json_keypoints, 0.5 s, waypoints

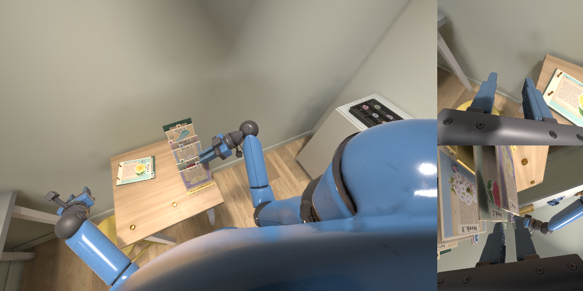R 438 -84 1017, 4 87 -50, -98 12 13, 20. L 499 442 939, 76 32 -56, 35 -94 -5, 42. Base. Camera 97 -25 1620, 52 -20 -83, -36 -93 0
{"right": {"points": [432.9, -188.2, 1077.0, 457.1, -86.6, 1014.6, 418.0, -81.8, 1019.9]}, "left": {"points": [407.5, 404.0, 1006.3, 509.8, 412.9, 937.0, 488.3, 470.7, 940.2]}, "base": [0.0, 0.0, 0.000]}

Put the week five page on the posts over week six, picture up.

{"right": {"points": [432.6, -194.6, 1045.3, 447.9, -97.7, 973.4, 408.5, -95.7, 978.7]}, "left": {"points": [407.4, 404.0, 1006.3, 509.7, 413.0, 937.0, 488.2, 470.7, 940.1]}, "base": [0.1, -0.1, 0.000]}
